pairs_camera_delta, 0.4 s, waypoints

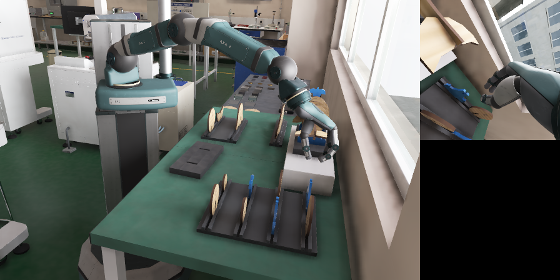R 274 40 857, -12 99 9, 96 14 -24, 17, tips 15 31 124, 21 62 125, 4 63 125. Base. Camera 541, 3 -92 -40

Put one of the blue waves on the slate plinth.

position x=+0 y=+82 z=+40 grip=+1 thumb thumb_x=+0 thumb_y=+0 thumb_z=+0 index index_x=+0 index_y=+0 index_z=+0 middle middle_x=+0 middle_y=+0 middle_z=+0 | base forward=+0 left=+0 turn_left=+0.0
